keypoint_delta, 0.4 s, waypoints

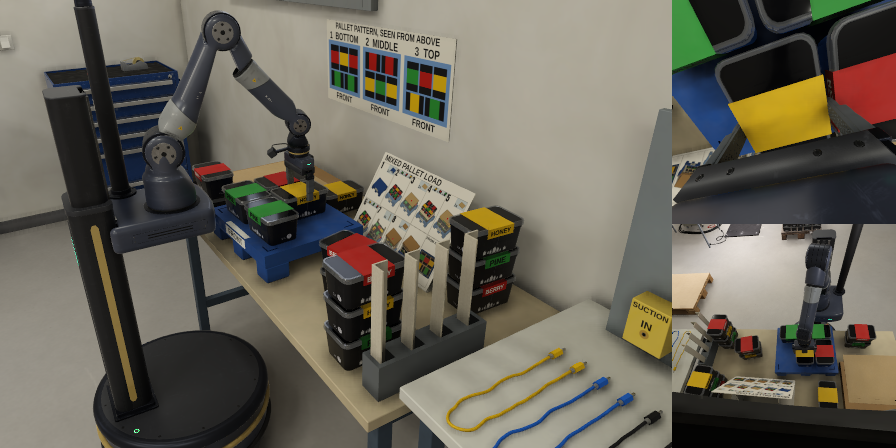R -125 668 1622, -1 100 2, -56 -2 83, 110. Base. Camera 841, -1 44 90, 100 2 0

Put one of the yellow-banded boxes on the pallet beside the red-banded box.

R505487493486510519487486517 B500500500
